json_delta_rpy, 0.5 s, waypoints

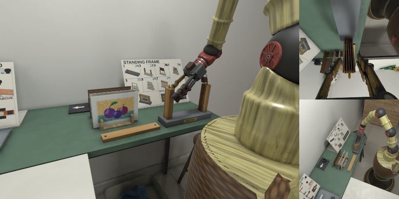R 440 -174 930, 25 68 -69, -94 34 0, 56. Base. Camera 16 414 1163, 66 -67 -35, -71 -71 3

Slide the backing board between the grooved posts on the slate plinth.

{"arm": {"position": {"x": -4.2, "y": -24.2, "z": 49.5}, "rotation": {"roll": -0.3, "pitch": -0.1, "yaw": 0.0}, "grip": 0.12}, "base": {"forward": 0.2, "left": 0.0, "turn_left": 0.0}}
